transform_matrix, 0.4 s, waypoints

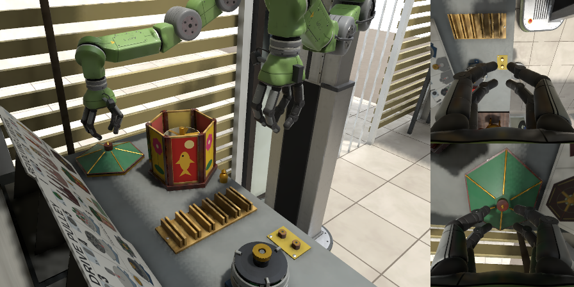R 639 -243 104, 0 0 -100, 100 7 0, 40, tips 18 -28 147, 18 28 147, -18 28 147, -18 -28 147. L 455 301 293, 0 0 -100, -100 7 0, 15, tips 18 15 146, 18 -16 146, -18 -15 147, -18 15 146. Base. Camera 974 721 610, -55 -67 -50, -77 63 1
right matrix: -0.066 0.998 -0.001 0.639 0.998 0.066 -0.001 -0.243 -0.001 -0.001 -1.000 0.104; gripper: 0.040; thumb: 0.018 -0.028 0.147; index: 0.018 0.028 0.147; middle: -0.018 0.028 0.147; ring: -0.018 -0.028 0.147
left matrix: -0.073 -0.997 0.002 0.455 -0.997 0.073 -0.001 0.301 0.001 -0.003 -1.000 0.293; gripper: 0.015; thumb: 0.018 0.015 0.146; index: 0.018 -0.016 0.146; middle: -0.018 -0.015 0.147; ring: -0.018 0.015 0.146
base: 0.000 0.000 0.000

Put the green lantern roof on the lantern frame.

right matrix: -0.060 0.998 0.001 0.640 0.998 0.060 -0.003 -0.246 -0.003 0.001 -1.000 0.101
left matrix: -0.073 -0.997 0.002 0.455 -0.997 0.073 -0.003 0.301 0.003 -0.002 -1.000 0.293; thumb: 0.018 0.014 0.146
